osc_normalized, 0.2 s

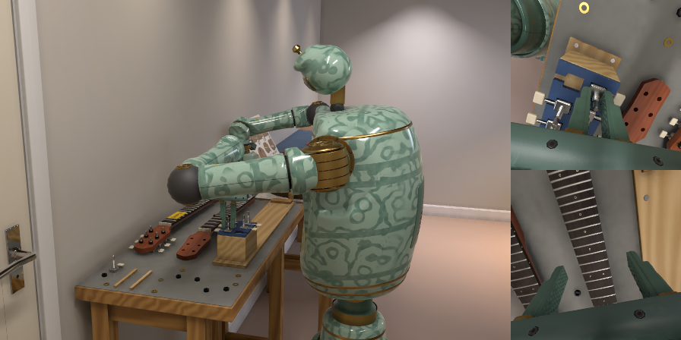R 470 -474 102, -1 0 -100, -100 3 1, 76. L 363 24 115, 0 0 -100, 99 15 0, 14. Base. Camera -90 1447 606, 25 -94 -22, -97 -26 1

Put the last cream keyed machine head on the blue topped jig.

[0.000, 0.000, 0.000, 0.000, 0.000, 0.000, -0.38, 0.001, -0.001, 0.089, 0.000, 0.000, 0.000, 0.75, 0.000, 0.000, 0.000]
